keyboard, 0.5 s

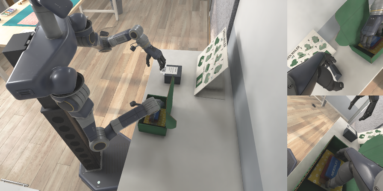R -15 924 690, 0 100 0, 24 0 97, 89, tips 15 -5 124, 20 99 125, 4 98 125, -12 99 122, -28 99 105. L 3 786 947, 0 100 0, -89 0 45, 70, tips 15 -4 124, 21 -89 126, 4 -89 125, -12 -90 122, -28 -92 108. Base. Camera 973, -6 74 67, 100 8 0

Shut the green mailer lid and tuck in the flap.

R> a1 r17 index 1 0 0
